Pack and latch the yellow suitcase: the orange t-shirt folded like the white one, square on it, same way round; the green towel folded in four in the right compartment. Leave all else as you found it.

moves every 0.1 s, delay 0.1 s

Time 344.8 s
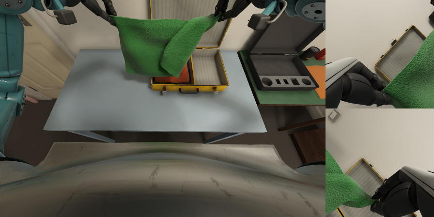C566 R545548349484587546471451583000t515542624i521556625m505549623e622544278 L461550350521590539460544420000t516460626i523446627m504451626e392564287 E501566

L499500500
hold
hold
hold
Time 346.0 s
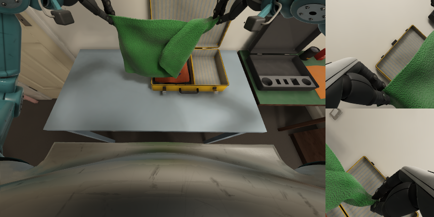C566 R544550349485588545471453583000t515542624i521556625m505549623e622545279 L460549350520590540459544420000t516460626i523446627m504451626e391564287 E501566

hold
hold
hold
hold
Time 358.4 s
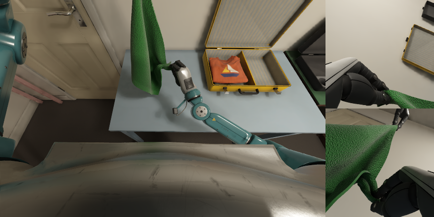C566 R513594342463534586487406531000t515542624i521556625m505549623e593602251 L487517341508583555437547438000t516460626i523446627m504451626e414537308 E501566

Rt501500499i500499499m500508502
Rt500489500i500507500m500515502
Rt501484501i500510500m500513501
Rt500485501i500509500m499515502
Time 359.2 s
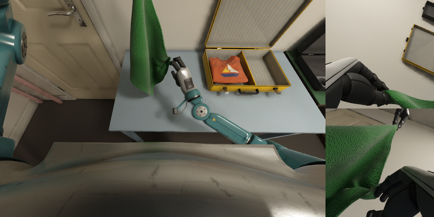C566 R513594342463534586487406532029t515526624i521569625m504571625e594602251 L487517341508583555437547438000t516460626i523446627m504451626e414537308 E501566

Ri500498501
hold
Rm500499500
hold
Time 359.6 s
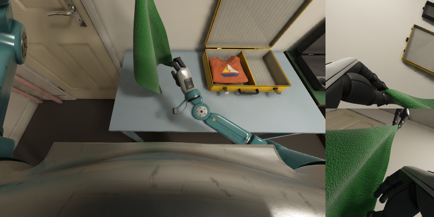C566 R513594342463534586487406531027t515526624i521567626m504568625e594602251 L487517341508583555437547438000t516460626i523446627m504451626e414537308 E501566

hold
hold
hold
R503500498498500501500t500497501i500503500m500503500
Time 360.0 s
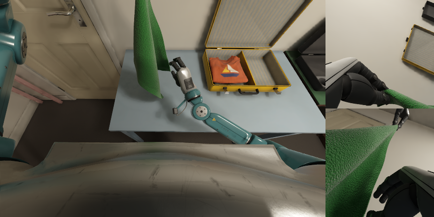C566 R513594342463534586487406531027t515526624i521567626m504568625e594602251 L487517341508583555437547438000t516460626i523446627m504451626e414537308 E501566

R506500496495500502500
R510500494492500504500t500498500
R512500492490501506500
R514501492487501507500
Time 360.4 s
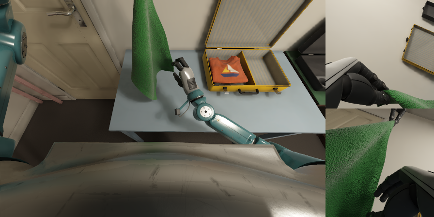C566 R515594340461540583491408539032t515523625i521570626m504570625e595601249 L487517341508583555437547438000t516460626i523446627m504451626e414537308 E501566

R515501493485501507500
R513501495485499507500
R510502497485498507500
R507501499485497507500
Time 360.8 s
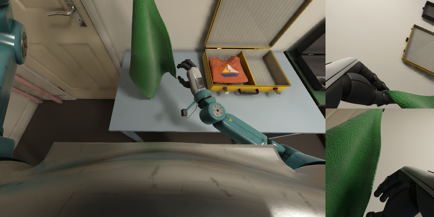C566 R521595337456552574499418557032t515523624i521570626m504571625e601598246 L487517341508583555437547438000t516460626i523446627m504451626e414537308 E501566

R506501500484496507500
R505502500484496508500
R505503501485496508500
R505503501485495507500
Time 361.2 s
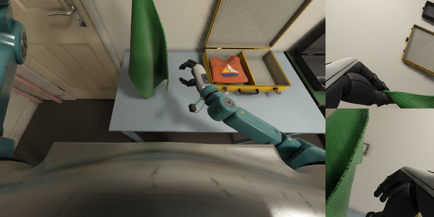C566 R523596336447561558504433574032t515523624i521570626m504571625e608592250 L487517341508583555437547438000t516460626i523446627m504451626e414537308 E501566

R506502501485495507500e518478514
R505503501485495507500e517478514
R505504501485496507500
R505505501484496507500
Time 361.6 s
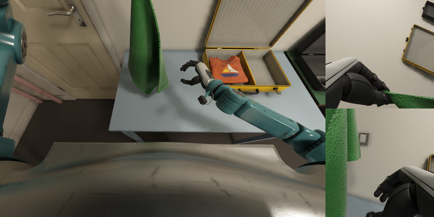C566 R525597336437566540505451587032t515523624i521570626m504571625e615584255 L487517341508583555437547438000t516460626i523446627m504451626e414536308 E501566

R505505501484495507500
R504505502485495507500
R504505502485496507500
R504505501486496507500
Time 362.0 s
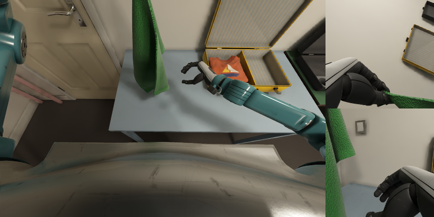C566 R526599335428566521503472596032t515523624i521570626m504571625e620576259 L487517341508583555437547438000t516460626i523446627m504451626e414536308 E501566

R504504501488496506500
R503503501491497504500
R502502501494498503500
hold
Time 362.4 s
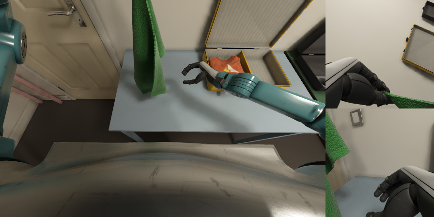C566 R527601335422562508500487599032t515523624i521570626m504571625e622569263 L487517341508583555437547438000t516460626i523446627m504451626e414536308 E501566

R500500500499500500500
R500500500499500500500
hold
R500501500
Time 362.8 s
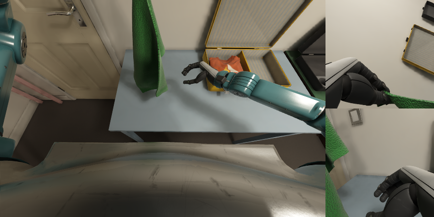C566 R527601335421561506499489599032t515523624i521570626m504571625e623568264 L487517341508583555437547438000t516460626i523446627m504451626e414536308 E501566

hold
hold
hold
hold
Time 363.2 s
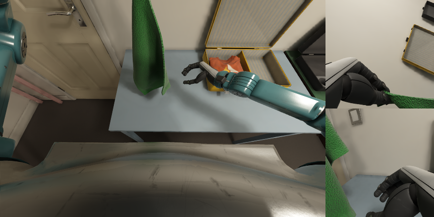C566 R527601335421561506499489599032t515523624i521570626m504571625e623568264 L487517341508583555437547438000t516460626i523446627m504451626e414536308 E501566

hold
hold
hold
hold
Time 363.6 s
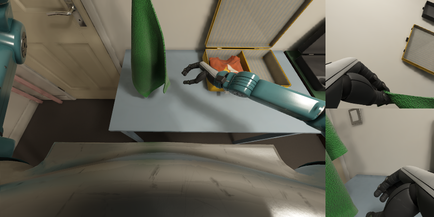C566 R527601335421561506499489599032t515523624i521570626m504571625e623568264 L487517341508583555437547438000t516460626i523446627m504451626e414536308 E501566

hold
hold
hold
hold
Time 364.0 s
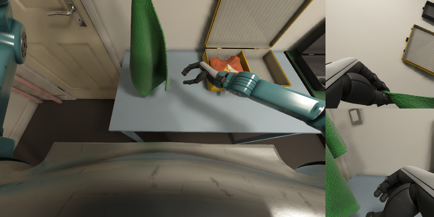C566 R527601335421561506499489599032t515523624i521570626m504571625e623568264 L487517341508583555437547438000t516460626i523446627m504451626e414536308 E501566

hold
hold
hold
hold
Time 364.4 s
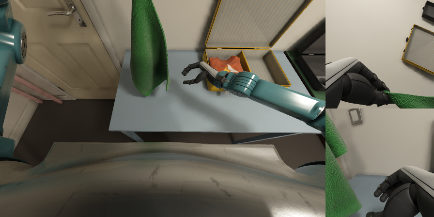C566 R527601335421561506499489599032t515523624i521570626m504571625e623568264 L487517341508583555437547438000t516460626i523446627m504451626e414536308 E501566

hold
hold
hold
hold
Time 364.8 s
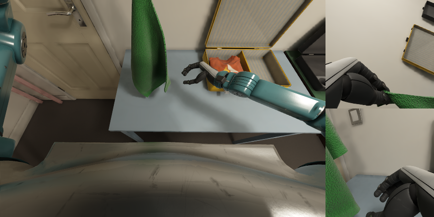C566 R527601335421561506499489599032t515523624i521570626m504571625e623568264 L487517341508583555437547438000t516460626i523446627m504451626e414536308 E501566

hold
hold
hold
hold
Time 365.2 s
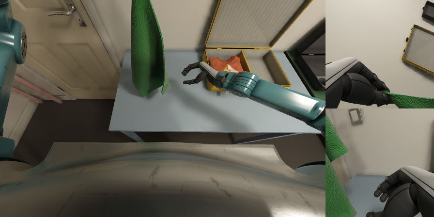C566 R527601335421561506499489599032t515523624i521570626m504571625e623568264 L487517341508583555437547438000t516460626i523446627m504451626e414536308 E501566

hold
hold
hold
hold
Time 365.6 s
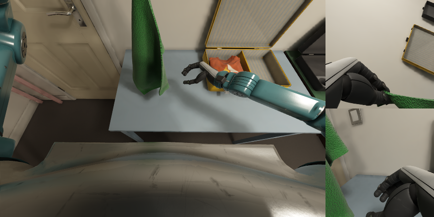C566 R527601335421561506499489599032t515523624i521570626m504571625e623568264 L487517341508583555437547438000t516460626i523446627m504451626e414536308 E501566

hold
hold
hold
hold
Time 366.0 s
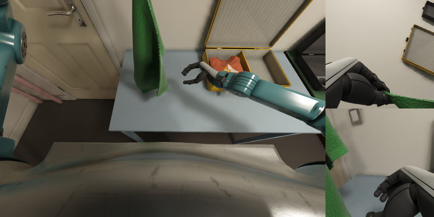C566 R527601335421561506499489599032t515523624i521570626m504571625e623568264 L487517341508583555437547438000t516460626i523446627m504451626e414536308 E501566

hold
hold
hold
hold
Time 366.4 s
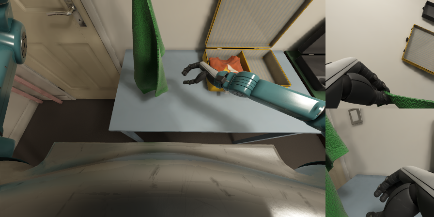C566 R527601335421561506499489599032t515523624i521570626m504571625e623568264 L487517341508583555437547438000t516460626i523446627m504451626e414536308 E501566

hold
hold
hold
hold
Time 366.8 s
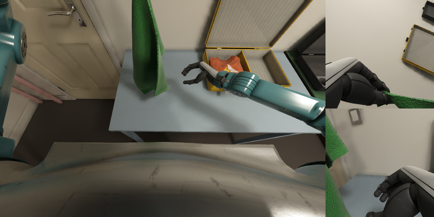C566 R527601335421561506499489599032t515523624i521570626m504571625e623568264 L487517341508583555437547438000t516460626i523446627m504451626e414536308 E501566

hold
hold
hold
hold
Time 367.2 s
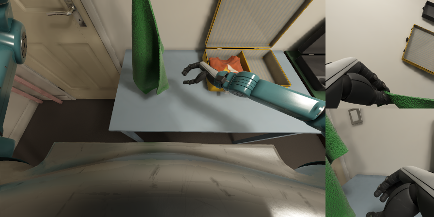C566 R527601335421561506499489599032t515523624i521570626m504571625e623568264 L487517341508583555437547438000t516460626i523446627m504451626e414536308 E501566

hold
hold
hold
hold
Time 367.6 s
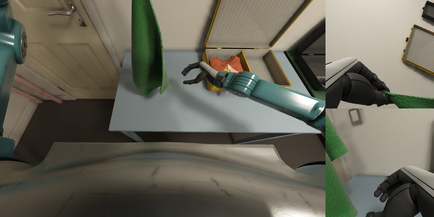C566 R527601335421561506499489599032t515523624i521570626m504571625e623568264 L487517341508583555437547438000t516460626i523446627m504451626e414536308 E501566

hold
hold
hold
hold
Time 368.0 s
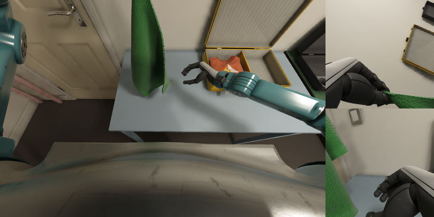C566 R527601335421561506499489599032t515523624i521570626m504571625e623568264 L487517341508583555437547438000t516460626i523446627m504451626e414536308 E501566

hold
hold
hold
hold
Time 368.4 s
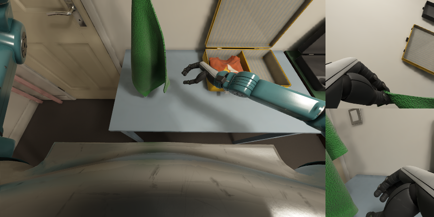C566 R527601335421561506499489599032t515523624i521570626m504571625e623568264 L487517341508583555437547438000t516460626i523446627m504451626e414536308 E501566

hold
hold
hold
hold
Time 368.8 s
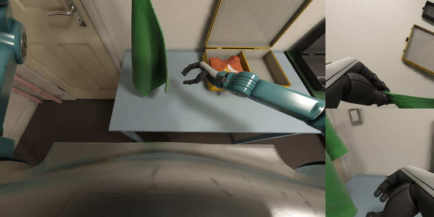C566 R527601335421561506499489599032t515523624i521570626m504571625e623568264 L487517341508583555437547438000t516460626i523446627m504451626e414536308 E501566

hold
hold
hold
hold
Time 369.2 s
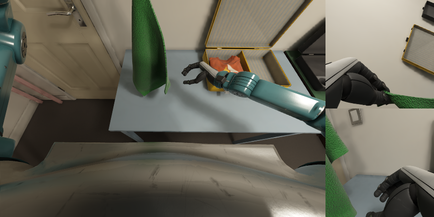C566 R527601335421561506499489599032t515523624i521570626m504571625e623568264 L487517341508583555437547438000t516460626i523446627m504451626e414536308 E501566

hold
hold
hold
hold
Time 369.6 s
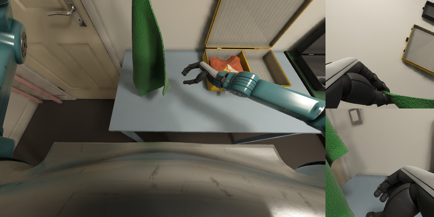C566 R527601335421561506499489599032t515523624i521570626m504571625e623568264 L487517341508583555437547438000t516460626i523446627m504451626e414536308 E501566

hold
hold
hold
hold
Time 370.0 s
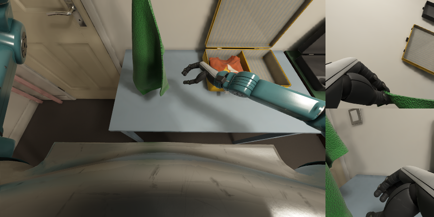C566 R527601335421561506499489599032t515523624i521570626m504571625e623568264 L487517341508583555437547438000t516460626i523446627m504451626e414536308 E501566

hold
hold
hold
hold
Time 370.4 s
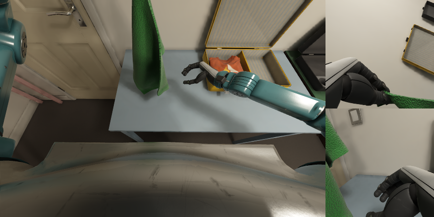C566 R527601335421561506499489599032t515523624i521570626m504571625e623568264 L487517341508583555437547438000t516460626i523446627m504451626e414536308 E501566

hold
hold
hold
hold
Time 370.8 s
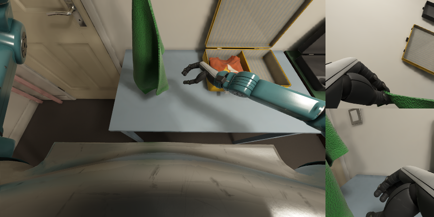C566 R527601335421561506499489599032t515523624i521570626m504571625e623568264 L487517341508583555437547438000t516460626i523446627m504451626e414536308 E501566

hold
hold
hold
hold
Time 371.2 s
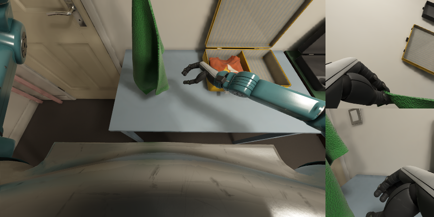C566 R527601335421561506499489599032t515523624i521570626m504571625e623568264 L487517341508583555437547438000t516460626i523446627m504451626e414536308 E501566

hold
hold
hold
hold
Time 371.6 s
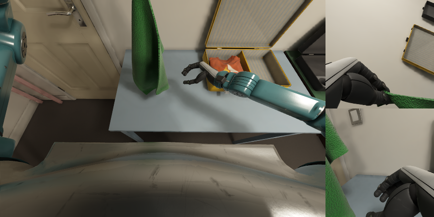C566 R527601335421561506499489599032t515523624i521570626m504571625e623568264 L487517341508583555437547438000t516460626i523446627m504451626e414536308 E501566

hold
R500500499500501500500 L500500500500499500500
R501499499500503500500 L501500500500497500500
R501499498499504500500 L501499500501495500500
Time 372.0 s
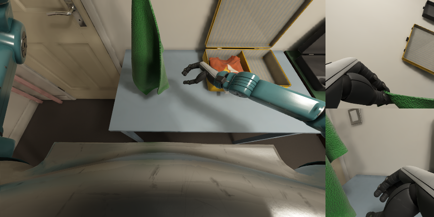C566 R527601335421561507500489599032t515523624i521570626m504571625e623568263 L487517341508583555437547438000t516460626i523446627m504451626e414536308 E501566

R501499497499505500500 L501499500501493500500
R502499496499506500500 L501500500500491500500
R503499496499508501500 L501500501500491500500
R503499496499508501500 L501500501500490500500e505486501
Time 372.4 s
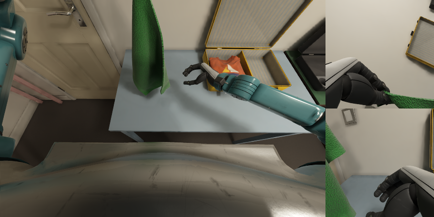C566 R528600334422561512508491599032t515523624i521570626m504571625e622571261 L488517341502583556445547432000t516460626i523446627m504451626e417534309 E501566

R502499496499508500500 L501500501500490500500e501481499
R502498496499508500500 L501499501500490500500e500477498
R502498496499508501500 L501500501500490500500e502478498
R502499496499508501500 L501500501500490500500e503479498
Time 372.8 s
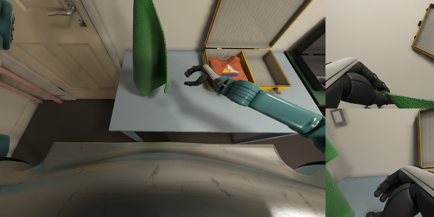C566 R529600333423561520520492598032t515523624i521570626m504571625e621575258 L488517342494583556455547424000t516460626i523446627m504451626e418527309 E501566

R502498496499508500500 L501500500500490500500e503478497
R501498496498508500500 L501499500500491500500e505479497
R502499496498508501500 L501500501500491500500e505479497
R502499496499508501500 L501500502500490500500e506479496
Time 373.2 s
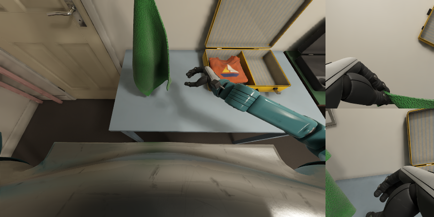C566 R530599332426561528531495595032t515523624i521570626m504571625e619578255 L488517342486583554466547419000t516460626i523446627m504451626e419518308 E501566

R502499496499508500500 L501499501500490500500e508477495
R501499496499508500500 L501499500500490500500e508481496
R502499496499507500500e495506500 L501500501500490500500e509481495
R502499496498507501500e495506501 L501501501499490500500e510481495
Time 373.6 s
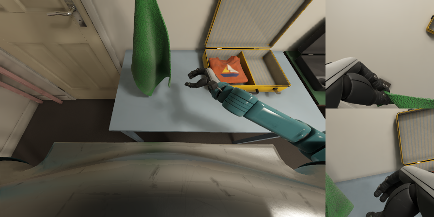C566 R531599330429561535542496591032t515523624i521570626m504571625e617582254 L488517343479583552478548415000t515460626i523447627m504451626e422510306 E501566

R502497497499508501500e494507500 L501499501500490500500e510480494
R501498496499508500500 L501499500500491500500e511482494
R502499496499508500500 L501499501500491500500e511482493
R502499496498507500500 L501500501500491500500e511485494
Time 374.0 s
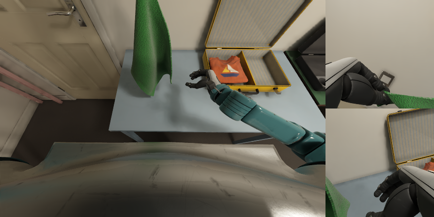C566 R532598329433561542552498585032t515523624i521570626m504571625e615585254 L488517343471583548490547412000t515460626i523447627m504451626e427502304 E501566

R502499497499506501500 L501500501500492500500
R501499498499505500500 L500499501500494500500e507491496
R500500498499503500500 L500500500500496500500
R500499499500502500500 L500500500
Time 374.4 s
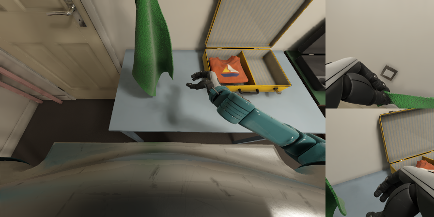C566 R533598328436562546559500581032t515523624i521570626m504571625e612588253 L488517343466583545500547412000t515460626i523447627m504451626e431497302 E501566

hold
hold
hold
hold
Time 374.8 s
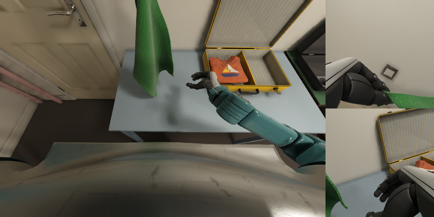C566 R533597328437561547560500580032t515523624i521570626m504571625e611589253 L488517343466583545500547412000t515460626i523447627m504451626e431496302 E501566

hold
hold
hold
hold
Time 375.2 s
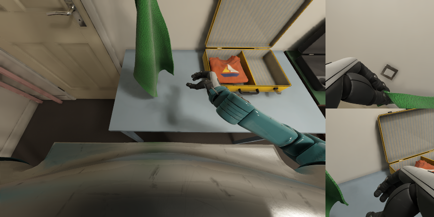C566 R533597328437561547560500580032t515523624i521570626m504571625e611589253 L488517343466583545500547412000t515460626i523447627m504451626e431496302 E501566

hold
hold
hold
hold
hold
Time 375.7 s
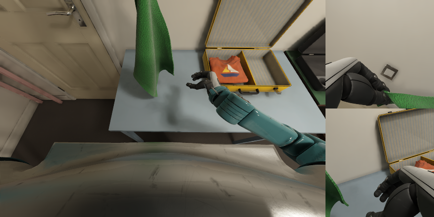C566 R533597328437561547560500580032t515523624i521570626m504571625e611589253 L488517343466583545500547412000t515460626i523447627m504451626e431496302 E501566

hold
hold
hold
hold
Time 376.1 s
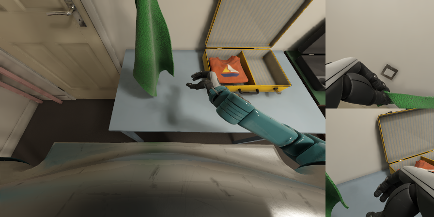C566 R533597328437561547560500580032t515523624i521570626m504571625e611589253 L488517343466583545500547412000t515460626i523447627m504451626e431496302 E501566

hold
hold
hold
hold
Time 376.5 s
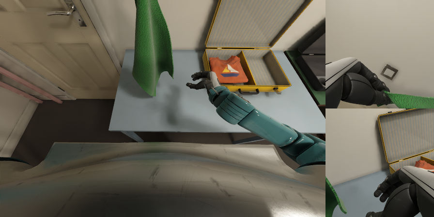C566 R533597328437561547560500580032t515523624i521570626m504571625e611589253 L488517343466583545500547412000t515460626i523447627m504451626e431496302 E501566

hold
hold
hold
hold
